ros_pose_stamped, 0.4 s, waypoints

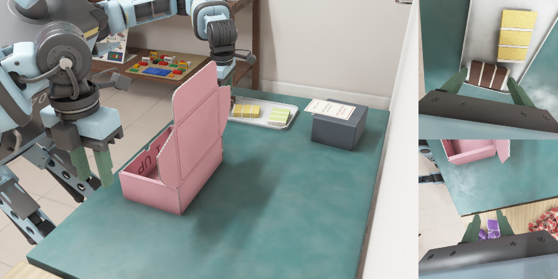R 534 -292 198, 0 1 -100, 100 1 0, 36. L 476 334 27, -1 0 -100, 8 -100 0, 89. Base. Camera 942 -665 583, -39 75 -54, 90 43 -5
right_pose: {position: {x: 0.5342, y: -0.2916, z: 0.1977}, orientation: {x: -0.703, y: -0.711, z: -0.001, w: 0.004}}
right_gripper: {position: 0.0358}
left_pose: {position: {x: 0.4763, y: 0.3342, z: 0.0272}, orientation: {x: -0.999, y: -0.040, z: 0.004, w: 0.001}}
left_gripper: {position: 0.0885}
base: {forward: 0.0000, left: 0.0000, turn_left: 0.000}

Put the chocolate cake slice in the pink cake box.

right_pose: {position: {x: 0.5341, y: -0.2916, z: 0.1978}, orientation: {x: -0.703, y: -0.711, z: -0.002, w: 0.004}}
left_pose: {position: {x: 0.4763, y: 0.3342, z: 0.0212}, orientation: {x: -0.999, y: -0.040, z: 0.003, w: 0.001}}
base: {forward: -0.0001, left: 0.0000, turn_left: 0.000}
